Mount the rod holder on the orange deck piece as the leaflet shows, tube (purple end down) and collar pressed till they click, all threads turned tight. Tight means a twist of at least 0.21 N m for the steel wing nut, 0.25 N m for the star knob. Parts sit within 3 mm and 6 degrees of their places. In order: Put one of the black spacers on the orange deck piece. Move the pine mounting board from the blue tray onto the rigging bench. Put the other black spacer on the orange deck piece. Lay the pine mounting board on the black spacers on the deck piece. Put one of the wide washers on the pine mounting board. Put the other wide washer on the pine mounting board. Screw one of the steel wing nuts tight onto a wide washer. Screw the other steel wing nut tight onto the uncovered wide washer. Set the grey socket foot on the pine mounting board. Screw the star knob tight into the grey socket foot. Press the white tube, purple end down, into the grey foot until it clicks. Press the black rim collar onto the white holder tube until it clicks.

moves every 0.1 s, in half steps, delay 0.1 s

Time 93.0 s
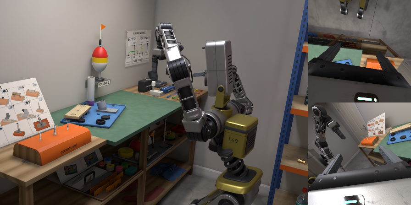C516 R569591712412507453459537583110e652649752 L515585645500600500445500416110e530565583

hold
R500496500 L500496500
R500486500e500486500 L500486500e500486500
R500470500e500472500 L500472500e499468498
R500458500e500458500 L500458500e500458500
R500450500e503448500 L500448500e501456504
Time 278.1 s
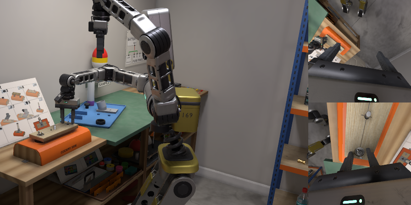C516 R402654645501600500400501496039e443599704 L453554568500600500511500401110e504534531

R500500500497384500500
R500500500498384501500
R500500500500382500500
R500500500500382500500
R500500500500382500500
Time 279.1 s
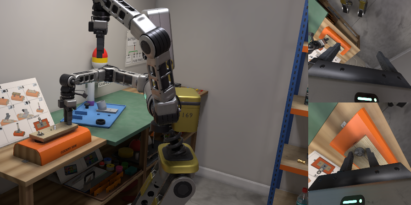C516 R403654645500600500569499428039e443600704 L453554568500600500511500401110e504534531

hold
hold
R500500500500500500460
hold
hold
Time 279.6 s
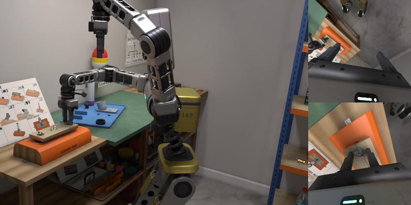C516 R403654645500600500573499432034e443600704 L453554568500600500511500401110e504534531

hold
R500500500500524500500
R500500500502570499500
R500500500502604499500
R500500500500616500500
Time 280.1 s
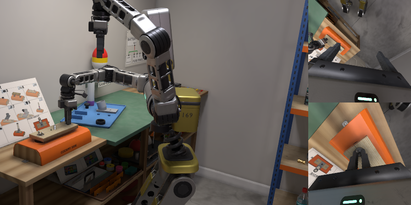C516 R403654645501600500554499416011e443600704 L453554568500600500511500401110e504534531

R498500501500618500500e501494502
R498500501502618499500
R498500501502604499500
R498500501500572500500
R498500501501548502500
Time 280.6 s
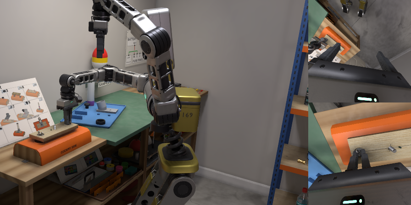C516 R403654644501600499452500412011e443599704 L453554568500600500511500401110e504534531

R500500503503540500500
R500500503502540499500
R500500503500540500500
R500500503500556500500e501494502
R500500503502586499500
